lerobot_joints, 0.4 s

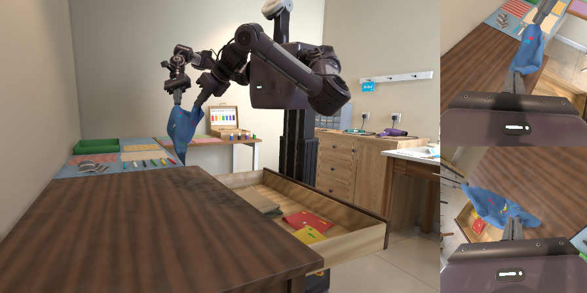R joints 132 65 -124 118 -49 22 -61, 494 -165 456, 27 51 -82, 58 -76 -29, 2. L joints 54 36 -32 108 -84 -4 69, 504 28 454, 20 -71 -67, -96 -27 0, 2. Torso joints 745. Base. Camera 954 801 451, -57 -81 -17, -82 58 0
{"right_j1.pos": 132.3, "right_j2.pos": 64.7, "right_j3.pos": -124.1, "right_j4.pos": 117.8, "right_j5.pos": -49.4, "right_j6.pos": 21.9, "right_j7.pos": -61.2, "right_grip.pos": 2, "left_j1.pos": 53.6, "left_j2.pos": 35.9, "left_j3.pos": -32.1, "left_j4.pos": 107.7, "left_j5.pos": -83.7, "left_j6.pos": -4.4, "left_j7.pos": 69.4, "left_grip.pos": 2, "t1.pos": 745.4, "forward.pos": 0.0, "left.pos": 0.0, "turn_left.pos": 0.0}

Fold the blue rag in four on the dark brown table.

{"right_j1.pos": 132.5, "right_j2.pos": 65.0, "right_j3.pos": -124.1, "right_j4.pos": 117.7, "right_j5.pos": -49.7, "right_j6.pos": 22.3, "right_j7.pos": -61.4, "right_grip.pos": 14, "left_j1.pos": 61.7, "left_j2.pos": 37.2, "left_j3.pos": -39.6, "left_j4.pos": 105.7, "left_j5.pos": -83.7, "left_j6.pos": -1.3, "left_j7.pos": 68.7, "left_grip.pos": 0, "t1.pos": 744.2, "forward.pos": 0.0, "left.pos": 0.2, "turn_left.pos": 0.0}
